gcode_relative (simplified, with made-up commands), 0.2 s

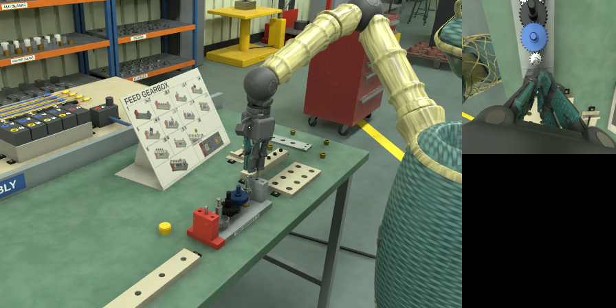R 550 -123 955, 0 0 -100, 78 -63 0, 6. Base. Camera 305 977 1527, 25 -87 -44, -95 -29 4

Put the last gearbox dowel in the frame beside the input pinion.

G91 G1 X0.1 Y-0.3 Z-4.0 A0.0 B0.0 C0.0 S0.0
